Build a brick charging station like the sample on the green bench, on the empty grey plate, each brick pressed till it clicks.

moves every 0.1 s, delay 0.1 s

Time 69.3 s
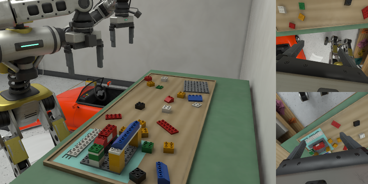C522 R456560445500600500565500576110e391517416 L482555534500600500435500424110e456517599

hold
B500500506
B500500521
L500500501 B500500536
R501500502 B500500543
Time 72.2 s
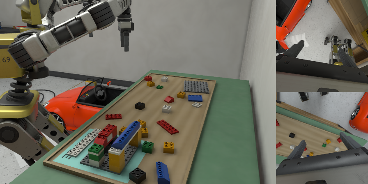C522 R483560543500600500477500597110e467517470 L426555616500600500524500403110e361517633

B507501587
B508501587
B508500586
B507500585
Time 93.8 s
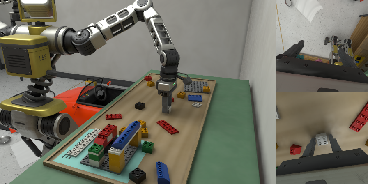C522 R530611473500600500458500409044e507514527 L326555617500600500594500466110e274517570

R500500500500500500460
R500500500500500500461
hold
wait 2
R505487507
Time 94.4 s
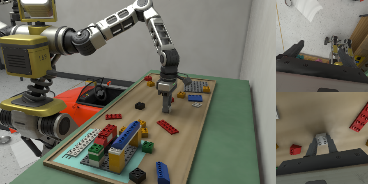C522 R530611473500600500458500409030e507514527 L326555617500600500594500466110e274517570

R511476515500498500500
R519476528500496500500
R526484538500496500500
R530490544500495500500
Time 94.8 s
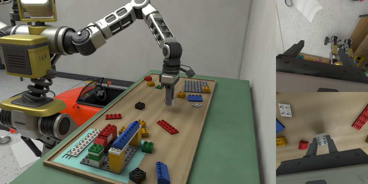C522 R536603481500600500462500408030e503512535 L325555617500600500594500466110e274517570

R531493545500495500500
R531496545501495500500
R531498545501495500500
R531500545500495500500
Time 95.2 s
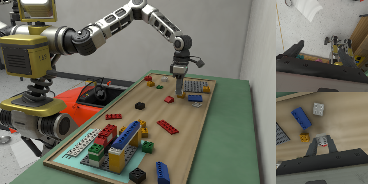C522 R549600500499600500468500405030e500515544 L326555617500600500594500466110e274517570

R531501545500495499500
R531504545501495499500
R530506543501495500500
R526510537500495500500
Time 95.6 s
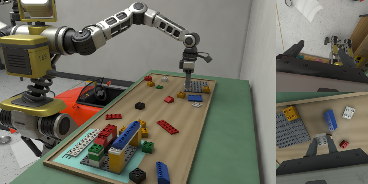C522 R561601517500600500475500403030e501520547 L326555617500600500594500466110e273517570

R521513530
R513511518501498499500
R506507508
R502504501
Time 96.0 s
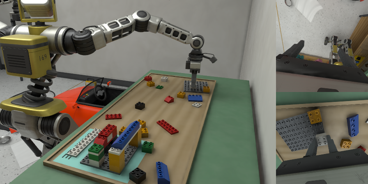C522 R570606530500600500480500402030e504528547 L326555617500600500594500466110e273517570

hold
R500501500
hold
hold
R500503500
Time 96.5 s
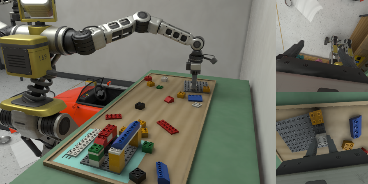C522 R571607530500600501480501402030e504529547 L326555617500600500594500466110e273517570

R500505500
R500506499
R500506500499500500500
R500510500
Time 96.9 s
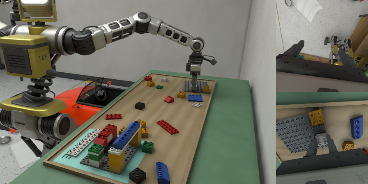C522 R571609530500600501480501402030e505530547 L326555617500600500594500466110e274517570

R500516500
R500517500
hold
R500510500
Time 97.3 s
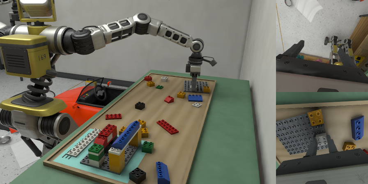C522 R571610530500600500480500402030e505532547 L325555617500600500594500466110e273517570

R500504500
R500502500
hold
hold
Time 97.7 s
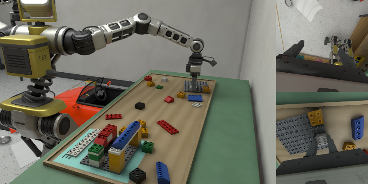C522 R571610530500600500480500402030e505531547 L326555617500600500594500466110e274517570

R500502500500500500514
hold
hold
hold
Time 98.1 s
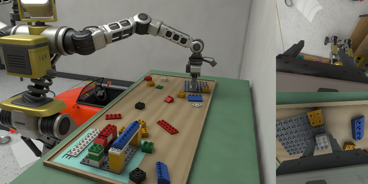C522 R571610530500600500480500402044e505531547 L326555617500600500594500466110e274517570

R499497500
R498484497
R496471491
R488471476500501500500
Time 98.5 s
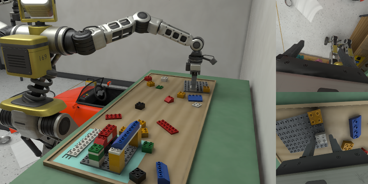C522 R570604529500600500480500402044e503527548 L326555617500600500594500466110e274517570

R480479460
R476487452
R476491450500501501500
R476494450
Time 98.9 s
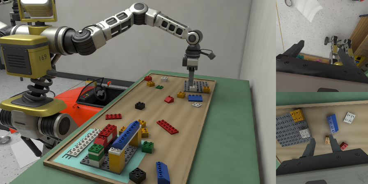C522 R562597513500600500479500402044e502519546 L326555617500600500594500466110e274517570

R475496450500501500500e501483480
R475497450500501500500
R475497449
R475498449500501500500
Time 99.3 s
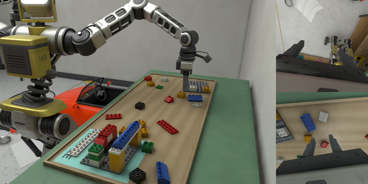C522 R550595489500600500478500403044e503512535 L326555617500600500594500466110e274517570

R475499450
R475499450499501500500
R475500450499501500500
R475501450
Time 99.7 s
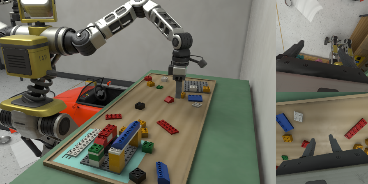C522 R539595468500600500476500403044e505509524 L326555617500600500594500466110e274517570

R475501449500501500500
R476501449500502501500
R476502450
R476504450499501500500
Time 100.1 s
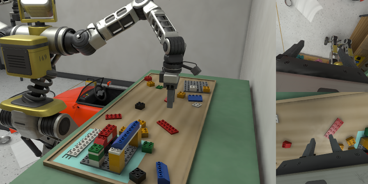C522 R529595449500600501474501403044e507511513 L326555617500600500594500466110e274517570

R475504450
R475505450499501500500e509528467
R475506450500501500500e511542467
R476508450e509553466
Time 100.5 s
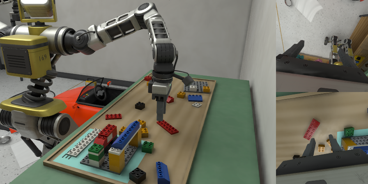C522 R517597425500600500473500404044e511524494 L326555617500600500594500466110e274517570

R477510452499501500500e504561463
R479514458
R482516466
R490513481
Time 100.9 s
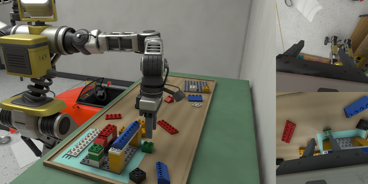C522 R509602409500600500472500404044e511542483 L326555617500600500594500466110e273517570

R497507492
hold
R500501500
hold
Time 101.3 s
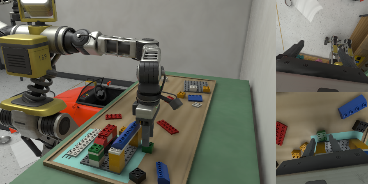C522 R507605405500600500472500404044e509549478 L326555617500600500594500466110e273517570

hold
R500507500
R500514500
R500514500
R500508500
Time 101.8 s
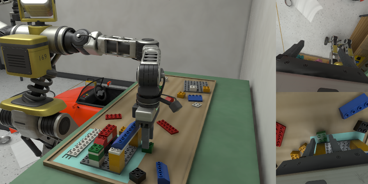C522 R508608405500600500472500404044e509550478 L326555617500600500594500466110e273517570

R500504500
hold
hold
R500500500501500500460
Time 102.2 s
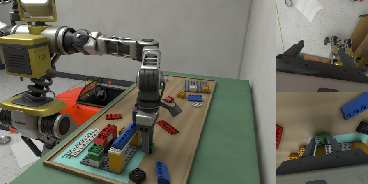C522 R508610405500600500472500404044e509550478 L326555617500600500594500466110e273517570

R500500500501500500460
R500500500500500500469
hold
hold
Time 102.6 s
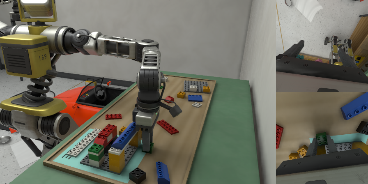C522 R507610405500600500472500404030e509550477 L326555617500600500594500466110e273517570

hold
R503487507
R508475516
R515473530
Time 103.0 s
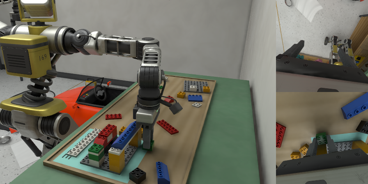C522 R509605408500600500472500404030e511545481 L326555617500600500594500466110e273517570

R520480541
R523486547500499500500e501446539
R524489549
R524491549501499500500
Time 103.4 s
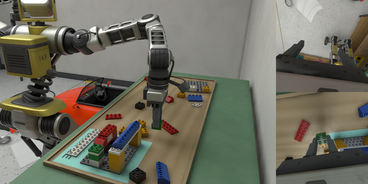C522 R517599424501600500473500404030e512529492 L326555617500600500594500466110e273517570

R524492549
R524494549500499501500
R525494549500499500500
R525495549501499500500
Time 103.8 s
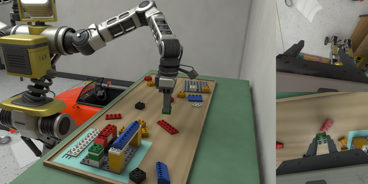C522 R529595448500600499474499403030e510515513 L326555617500600500594500466110e274517570

R524496549501499500500
R524497549
R524497549500499500500
R525498549
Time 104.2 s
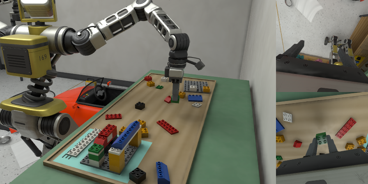C522 R539594469500600500476500403030e506513527 L326555617500600500594500466110e273517570

R525498549501499500500
R524499549501499500500
R524500549500499500500
R525500549500499500500
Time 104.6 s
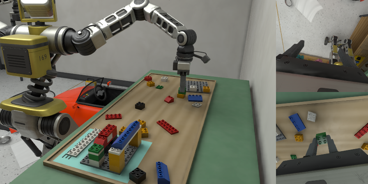C522 R549593487500600500477500403030e504514536 L326555617500600500594500466110e273517570

R525501549
R524502549501499499500
R524504549
R524505549500499500500
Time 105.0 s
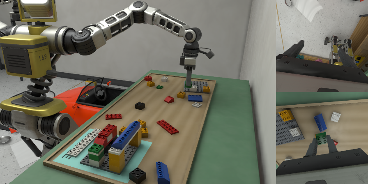C522 R559594508500600500478500402030e501518544 L326555617500600500594500466110e273517570

R524508548500499500500
R521511542
R516512533501499500500
R510510520
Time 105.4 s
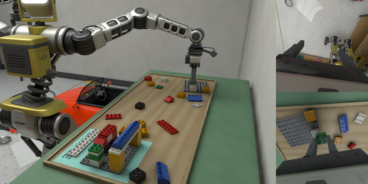C522 R569598527500600500479499402030e502525549 L326555617500600500594500466110e273517570

R505507508
R501504502
R500502500
hold
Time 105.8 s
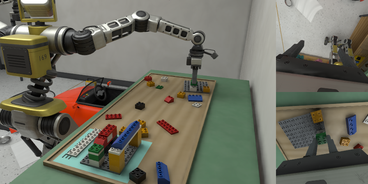C522 R570601530499600500480500402030e503528549 L326555617500600500594500466110e273517570

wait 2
R500503500
R500505500
R500506500
R500506500
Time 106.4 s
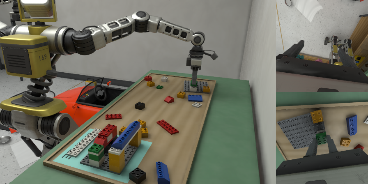C522 R571602530500600500480500402030e503529549 L326555617500600500594500466110e273517570

R500510500
R500516500
R500517500500500500500
hold
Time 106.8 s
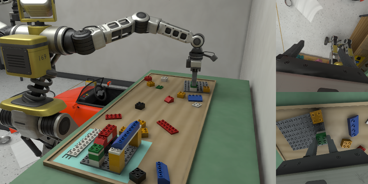C522 R571604530500600500480500402030e504530549 L325555617500600500594500466110e274517570

R500509500
R500503500
R500502500
hold
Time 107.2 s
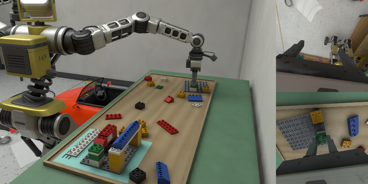C522 R571604530500600500480500402030e503530549 L326555617500600500594500466110e273517570

hold
R500502500500500500514
hold
hold
